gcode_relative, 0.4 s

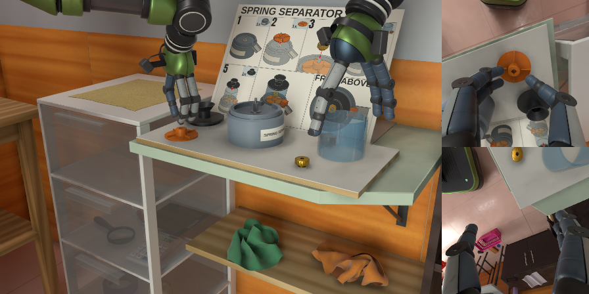R 626 -270 138, 0 0 -100, 100 0 0, 126, tips 0 -75 146, 12 74 147, -12 74 147. L 542 131 62, 0 0 -100, 4 100 0, 35, tips 0 26 144, 12 -27 146, -12 -27 146. Camera 88 -741 354, 50 79 -35, 84 -54 -2

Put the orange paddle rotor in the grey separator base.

T2 G91 G1 X-0.1 Y-0.3 Z-13.6 A0.0 B0.0 C0.0 S35.9
T2 M100 (thumb) 0.0 0.6 -0.4
T2 M100 (index) 0.0 2.2 0.1
T2 M100 (middle) 0.0 2.2 0.1
